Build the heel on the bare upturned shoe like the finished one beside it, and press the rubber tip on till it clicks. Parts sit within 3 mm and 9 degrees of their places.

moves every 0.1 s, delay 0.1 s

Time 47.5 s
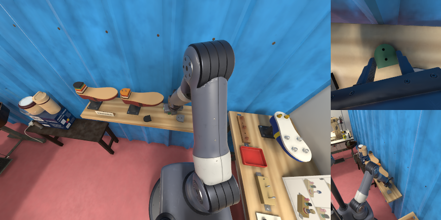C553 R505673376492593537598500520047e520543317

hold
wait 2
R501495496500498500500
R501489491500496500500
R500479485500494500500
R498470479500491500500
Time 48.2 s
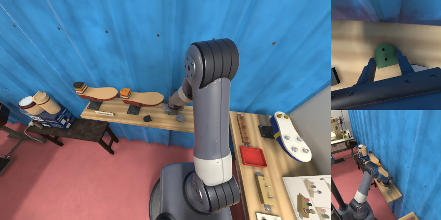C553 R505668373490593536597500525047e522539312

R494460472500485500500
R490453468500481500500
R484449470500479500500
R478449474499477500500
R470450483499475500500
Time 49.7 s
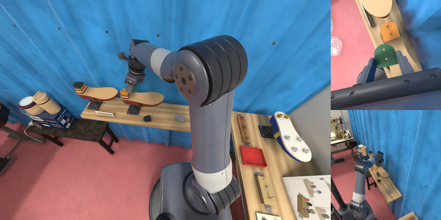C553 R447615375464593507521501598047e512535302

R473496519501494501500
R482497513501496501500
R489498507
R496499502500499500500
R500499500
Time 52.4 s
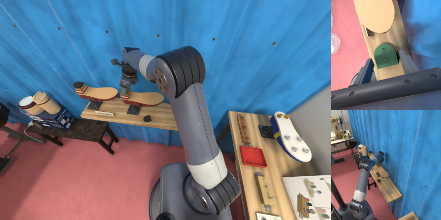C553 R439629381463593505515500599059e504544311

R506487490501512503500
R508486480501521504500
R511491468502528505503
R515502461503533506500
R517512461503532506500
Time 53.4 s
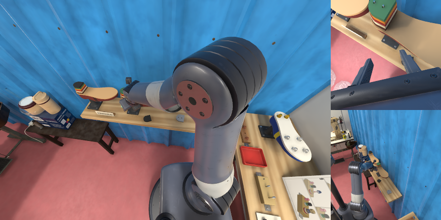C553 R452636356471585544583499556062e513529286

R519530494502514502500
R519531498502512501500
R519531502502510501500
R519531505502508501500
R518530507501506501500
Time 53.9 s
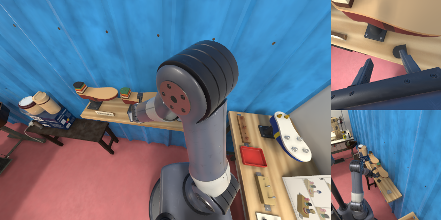C553 R462653355480582553593500536062e505534293

R515526508501504501500
R512519507501503500500
R507512505500502500500
hold
R502500501
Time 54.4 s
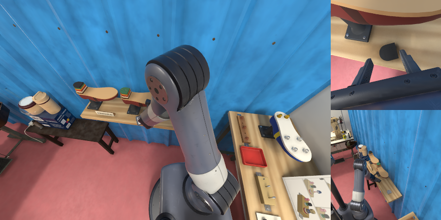C553 R468664358483582554595500530062e501539300

R501499500
hold
R501500500
R501504502
R501509506
R500514510
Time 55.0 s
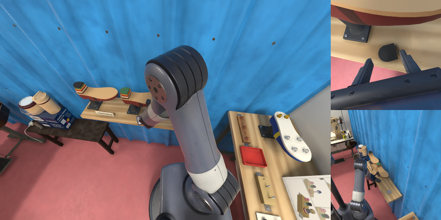C553 R468666359483582554595500530062e500540303

R498517511
R498514509
R499508506
R500503503
R501500500
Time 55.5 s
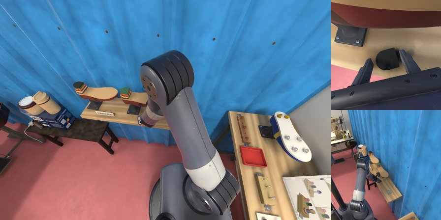C553 R467672363483582554595500530062e497545308

hold
R501499499501500500475
hold
hold
hold
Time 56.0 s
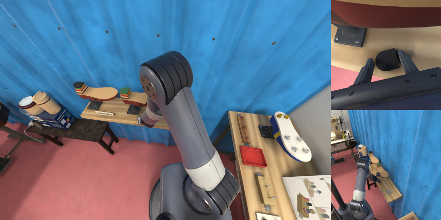C553 R467672363483582555595499530048e497545308

hold
hold
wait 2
R500495497
R498489495500502500500
R496480492500504500500
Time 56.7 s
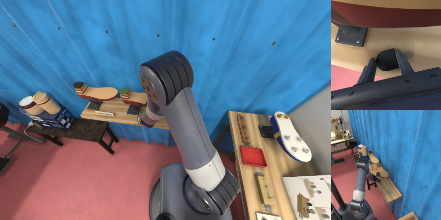C553 R466670362484582555596500529046e497544306

R493473490500505500500
R490467489500506501500
R488463490500508501500
R485455493500509500500
R482450496499510500500
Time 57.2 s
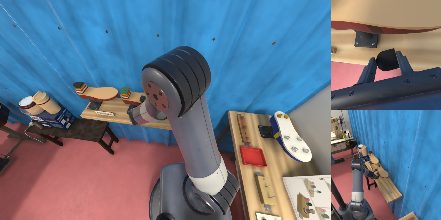C553 R460652358490581558599500517046e502535292

R479449502499511500500
R478450510499511500500
R477453520500511500500
R478459529500510500500
R479468535500509500500
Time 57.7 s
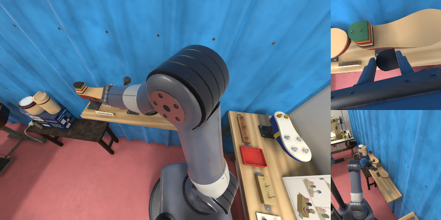C553 R447626366502582557600499497046e503533288

R481476537501508501500
R484485533501506501500
R488492527501504500500
R492496519501503500500
R496498511
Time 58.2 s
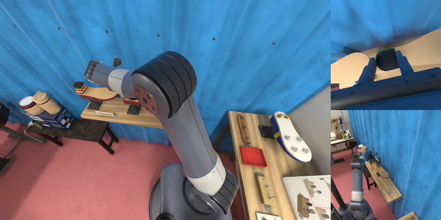C553 R439619382508582557599500486046e495540297

R499498505
hold
R501499499
hold
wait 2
R501504499
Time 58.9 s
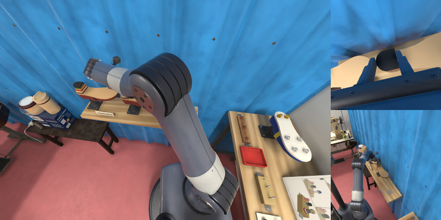C553 R438619383508582557599500486046e494541298

R501509499
R501512499500501500500
R500511499
R501509499
R501507499
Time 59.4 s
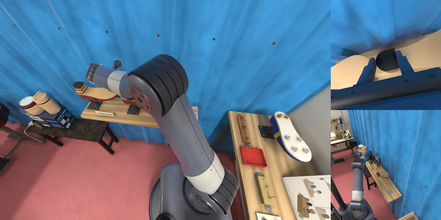C553 R438625383509582557599500485046e493543299

R501506500
R501506501
R501507501
R502509501
R502511502
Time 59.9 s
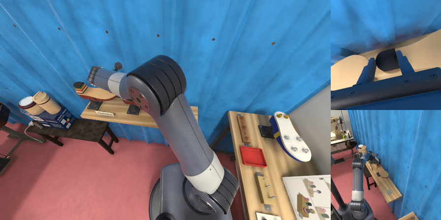C553 R438626383509581558599500485047e492543300

R501512502
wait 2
R501508501
R501504500
R501501499
R501498499
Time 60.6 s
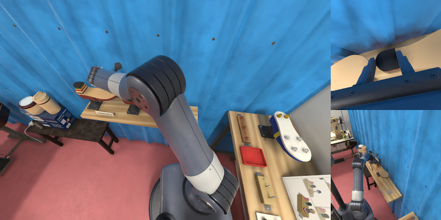C553 R438626383509581558599500485047e492543300

hold
hold
R501498499499500501525
hold
hold
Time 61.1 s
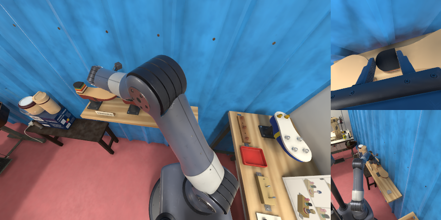C553 R438626383508582557599500485058e492543300

R501499499500500500500
hold
hold
R501498498
R500494495
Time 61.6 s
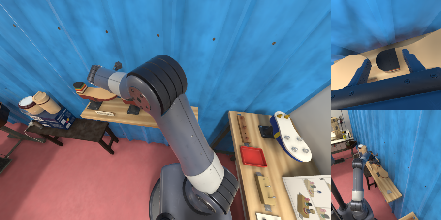C553 R438626383509582557599500485072e493543299

R499488489
R499482482
R498477475
R497475469
R497476469
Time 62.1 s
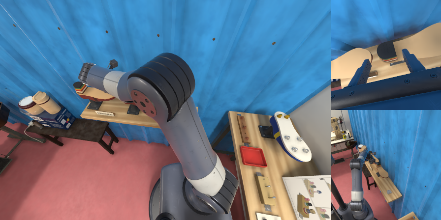C553 R436616372508582557599500485072e496538292

R497480474
R498486481
R499491488
R500495493
R501498497
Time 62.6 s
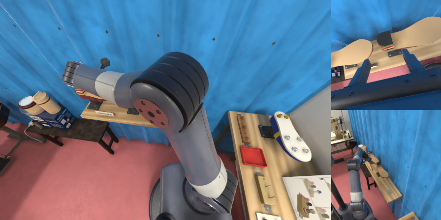C553 R435609363508582557599500485072e498535287

hold
hold
hold
hold
hold
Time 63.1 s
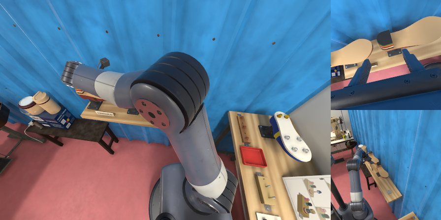C553 R435609363509582557599500485072e499535287

hold
hold
hold
hold
hold
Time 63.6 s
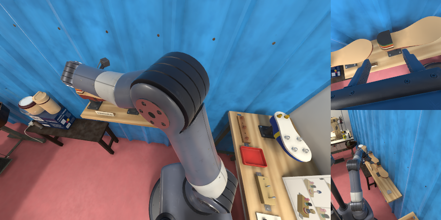C553 R435609363509582557599500485072e499535287

done
